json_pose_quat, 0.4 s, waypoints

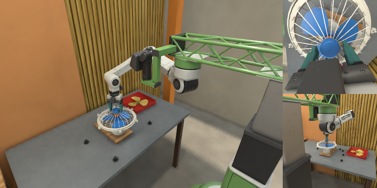R 720 213 223, 0 0 -100, 86 51 0, 68. Base. Camera -91 765 873, 62 -62 -48, -71 -71 -1
{"arm": {"position": [0.720, 0.213, 0.223], "rotation": [0.002, -0.497, -0.868, -0.001], "gripper": 0.068}, "base": [0.000, 0.000, 0.000]}

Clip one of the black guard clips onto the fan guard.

{"arm": {"position": [0.735, 0.157, 0.253], "rotation": [0.001, -0.496, -0.868, -0.003], "gripper": 0.033}}
